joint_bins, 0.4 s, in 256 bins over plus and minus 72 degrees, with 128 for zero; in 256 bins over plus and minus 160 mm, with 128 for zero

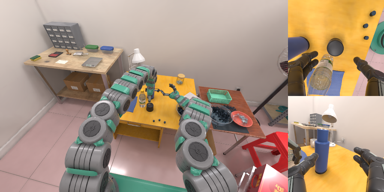R joints -31 29 26 14 110 24 -69, 910 -41 206, 75 66 -6, 66 -73 19, 90, tips 0 -54 145, 12 53 147, -12 53 147. L joints 4 26 -9 7 3 24 17, 799 97 141, 0 0 -100, -100 -8 0, 90, tips 0 54 146, 12 -53 147, -12 -53 147. Camera 31 14 942, 70 13 -70, 17 -98 0

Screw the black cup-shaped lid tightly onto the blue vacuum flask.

123 130 124 128 161 127 133 182 128 128 128 128 128 128 128 128 128 129 130 128 127 126 127 124 182 128 128 128 128 128 128 128 128 128
